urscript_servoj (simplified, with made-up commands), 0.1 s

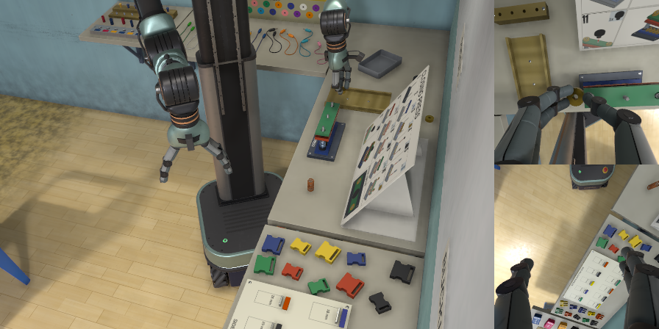R joints 45 -8 67 -6 -112 -87, 619 -170 323, 0 0 -100, 0 100 0, 126, tips 0 -75 146, 12 74 147, -12 74 147. L joints -51 32 135 11 -81 166, 172 338 159, 3 15 -99, 79 -60 -7, 16, tips 0 17 144, 12 -13 145, -12 -18 147. Torso joints 901. Base. Camera 1468 -152 1102, -73 9 -68, 19 98 -8
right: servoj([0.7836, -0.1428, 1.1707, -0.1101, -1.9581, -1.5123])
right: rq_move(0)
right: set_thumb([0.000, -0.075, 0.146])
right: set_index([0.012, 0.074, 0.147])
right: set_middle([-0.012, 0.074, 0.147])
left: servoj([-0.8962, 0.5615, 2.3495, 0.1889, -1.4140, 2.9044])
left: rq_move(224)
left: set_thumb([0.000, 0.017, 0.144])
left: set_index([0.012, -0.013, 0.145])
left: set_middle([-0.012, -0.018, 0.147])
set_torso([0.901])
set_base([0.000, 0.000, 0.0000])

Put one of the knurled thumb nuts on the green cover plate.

right: servoj([0.7842, -0.1432, 1.1691, -0.1104, -1.9569, -1.5120])
left: servoj([-0.8258, 0.3221, 2.3888, 0.0584, -1.5452, 2.7374])
left: rq_move(254)
left: set_thumb([0.000, 0.000, 0.136])
left: set_index([0.012, -0.001, 0.141])
left: set_middle([-0.012, 0.002, 0.139])
